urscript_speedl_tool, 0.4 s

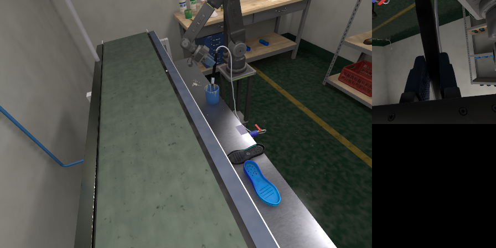R 74 532 1008, 74 64 -19, 22 3 97, 16. Camera 802, -10 70 71, 99 14 0

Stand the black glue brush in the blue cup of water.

speedl(in_tool([0.002, 0.010, -0.002, -0.01, 0.00, 0.01]), a=5)
rq_move(255)
